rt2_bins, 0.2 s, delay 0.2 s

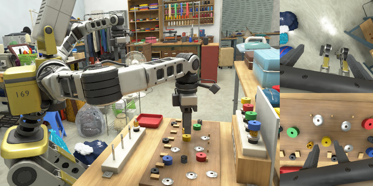R 419 -428 56, 0 0 -100, -43 -90 0, 37. L 404 199 212, 0 0 -100, 0 -100 0, 110. Base. Camera 32 -1014 377, 35 89 -27, 92 -38 -6

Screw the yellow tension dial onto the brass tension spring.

0 128 128 128 128 128 128 168 128 128 128 128 128 128 0 128 128 128
